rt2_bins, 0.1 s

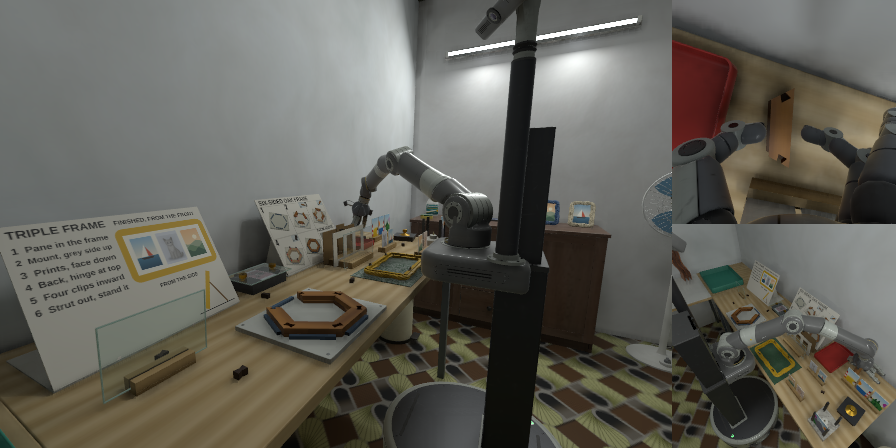R 692 -478 43, 32 0 -95, 22 -97 7, 42, tips 0 -34 158, 30 125 157, 0 32 160, -30 122 159. Base. Camera -61 1073 361, 48 -86 -16, -87 -49 0

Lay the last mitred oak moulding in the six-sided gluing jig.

0 128 128 128 128 128 128 183 128 128 128 128 128 128 128 128 128 128 128 128 128 128 128
